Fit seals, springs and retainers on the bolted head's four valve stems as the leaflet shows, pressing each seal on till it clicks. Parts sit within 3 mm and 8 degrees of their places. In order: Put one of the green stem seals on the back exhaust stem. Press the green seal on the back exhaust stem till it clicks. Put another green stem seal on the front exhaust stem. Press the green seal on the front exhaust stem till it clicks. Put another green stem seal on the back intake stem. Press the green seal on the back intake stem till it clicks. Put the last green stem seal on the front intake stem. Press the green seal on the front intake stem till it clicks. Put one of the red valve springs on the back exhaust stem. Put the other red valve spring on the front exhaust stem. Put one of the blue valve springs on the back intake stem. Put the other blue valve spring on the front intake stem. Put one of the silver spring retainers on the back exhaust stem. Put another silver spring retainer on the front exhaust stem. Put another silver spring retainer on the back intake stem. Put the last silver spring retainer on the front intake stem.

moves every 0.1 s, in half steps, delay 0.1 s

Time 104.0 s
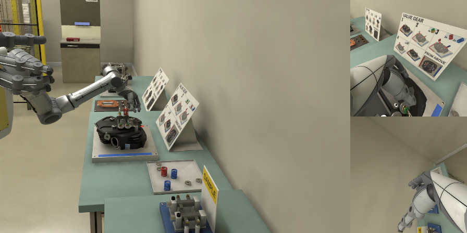C520 R438528406591505540535540415104t509490633i525612635m507613635r489613631e353549337 L458646659539585465471476407020t516474622i517425623m507453580r489456571e361630611

L551524395511492505500
L549526396511492505500e534538461
L547530398511492505500e535536460
L547532398512492506500e543534457
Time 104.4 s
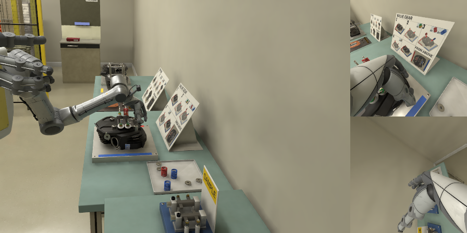C520 R438528406591505540535540415104t509490633i525612635m507613635r489613631e353549337 L469651638538589476478483404020t516474622i517425623m507453580r489456571e366639602

L547534398512490506500e550534452
L549534399513490505500e551532451
L549540399512492504500
L546542403511492505500
